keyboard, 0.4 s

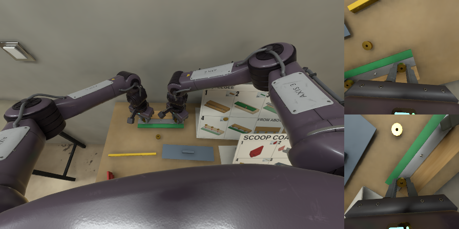R 24 701 366, 0 100 0, -65 0 76, 24. L -146 700 368, 0 100 0, -91 0 42, 23. Base. Head -8 60. Camera 1584, 0 87 50, 100 0 0

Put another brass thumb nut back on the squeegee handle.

R> a1 x12 L> a1 f1 x10
